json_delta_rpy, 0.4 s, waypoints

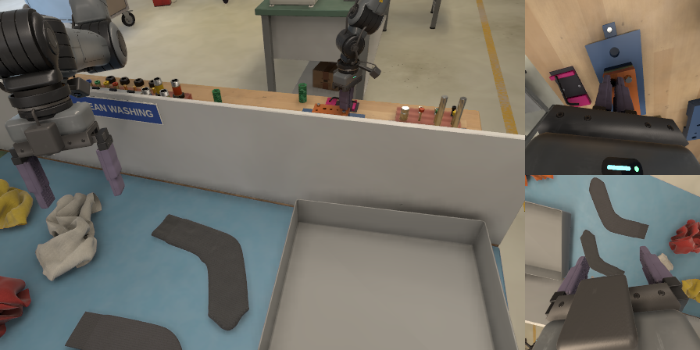R 598 -221 386, 24 0 -97, 0 -100 0, 94. L 19 399 85, 0 0 -100, 59 -81 0, 10. Base. Camera 1017 15 727, -75 6 -66, 16 98 -9

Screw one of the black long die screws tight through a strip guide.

{"right": {"position": {"x": 0.3, "y": -0.3, "z": 0.4}}, "left": {"position": {"x": 2.1, "y": -0.8, "z": 0.0}, "rotation": {"roll": 0.0, "pitch": 0.1, "yaw": -53.7}, "grip": 0.00}, "base": {"forward": 0.1, "left": 0.1, "turn_left": 0.0}}
